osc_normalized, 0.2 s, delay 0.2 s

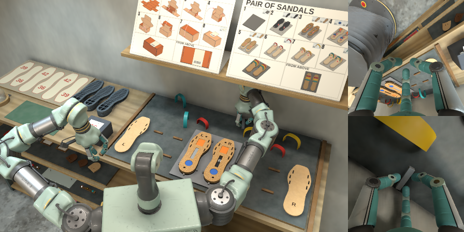R 605 -485 31, 4 -3 -100, 32 95 -1, 28, tips 0 -22 146, 19 11 146, -19 11 146. L 371 188 161, 6 -17 -98, 67 74 -9, 20, tips 0 18 147, 16 -9 147, -15 -9 147. Base. Camera -508 -20 1076, 75 -8 -65, -13 -99 -2

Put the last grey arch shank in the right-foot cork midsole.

[0.000, 0.000, 0.000, 0.000, 0.000, 0.000, 0.77, 0.000, 0.025, 0.000, -0.029, -0.019, 0.002, 0.020, -0.009, 0.001, 0.000, 0.000, 0.000, 0.000, 0.000, 0.000, 0.71, 0.000, 0.000, 0.000, 0.000, 0.000, 0.000, 0.000, 0.000, 0.000, 0.000, 0.000, 0.000]
